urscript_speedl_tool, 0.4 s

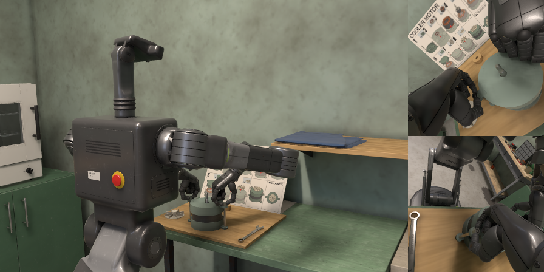R 65 491 1460, 1 100 0, -95 1 -30, 3, tips 17 33 106, 19 59 108, 7 43 74, -10 40 65, -21 39 59. L -68 491 1544, -1 100 0, -65 0 -76, 2, tips 17 -33 106, 19 -57 108, 6 -43 72, -10 -40 64, -21 -40 57. Base. Camera 595, 0 15 99, 100 2 0

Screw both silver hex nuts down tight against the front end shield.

speedl(in_tool([-0.003, -0.004, 0.000, -0.01, 0.00, 1.42]), a=5) # right
rq_move(255) # right
set_thumb([0.001, 0.014, -0.007]) # right
set_index([0.003, -0.014, -0.006]) # right
set_middle([0.000, 0.000, -0.009]) # right
set_ring([0.000, 0.000, -0.006]) # right
set_little([0.002, 0.000, -0.007]) # right
speedl(in_tool([0.003, -0.002, 0.001, 0.01, 0.00, 1.44]), a=5) # left
rq_move(255) # left
set_thumb([0.001, -0.003, -0.002]) # left
set_index([0.000, 0.003, -0.001]) # left
set_middle([0.000, 0.000, -0.011]) # left
set_ring([0.000, 0.000, -0.010]) # left
set_little([0.002, -0.003, -0.004]) # left
set_base([0.000, 0.000, 0.000])
